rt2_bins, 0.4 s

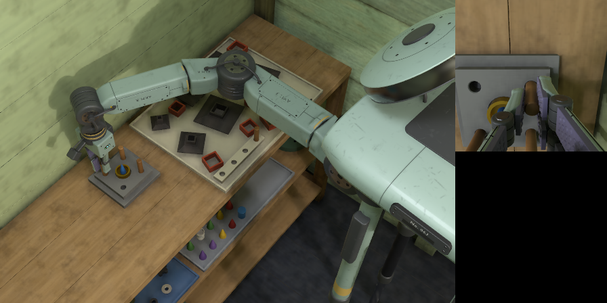R 761 343 823, 1 0 -100, 100 10 1, 11. Base. Camera -179 793 2247, 42 -41 -81, -70 -71 -1

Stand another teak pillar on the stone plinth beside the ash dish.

0 128 128 126 128 128 128 255 128 128 128
